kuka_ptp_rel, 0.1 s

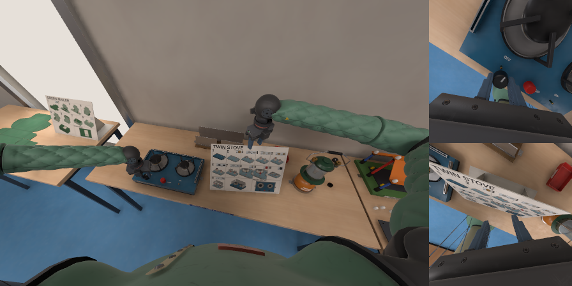R joints 64 58 -73 132 -104 94 46, 566 -225 346, 0 1 -100, 41 -91 -1, 48. L joints 83 63 -123 117 66 -56 -111, 570 367 102, 0 -1 -100, 12 -99 1, 31. Torso joints 885. Base. Head -4 49. Camera 141 -4 861, 65 -5 -75, -7 -100 0

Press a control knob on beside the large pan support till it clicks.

R: PTP_REL {A1 -0.07, A2 2.67, A3 0.39, A4 -0.23, A5 0.60, A6 -0.53, A7 4.50}
L: GRIP(21.1)
